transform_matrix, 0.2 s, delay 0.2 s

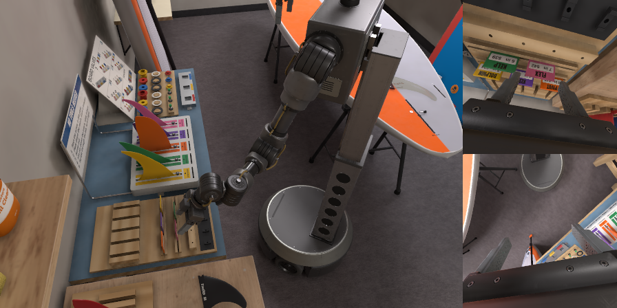R 302 -96 507, 0 0 -100, 0 100 0, 110. L 340 685 73, 45 34 -83, -60 80 0, 70. Base. Camera -126 1166 1105, 32 -60 -73, -89 -46 -1
right matrix: -1.000 0.001 -0.001 0.302 0.001 1.000 0.001 -0.096 0.001 0.001 -1.000 0.507; gripper: 0.110
left matrix: -0.657 -0.604 0.451 0.340 -0.500 0.797 0.340 0.685 -0.565 -0.002 -0.825 0.073; gripper: 0.070
base: 0.000 0.000 0.000

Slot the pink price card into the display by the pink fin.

right matrix: -1.000 0.001 0.000 0.302 0.001 1.000 0.001 -0.096 0.000 0.001 -1.000 0.507
left matrix: -0.657 -0.605 0.451 0.345 -0.500 0.796 0.341 0.689 -0.565 -0.001 -0.825 0.060
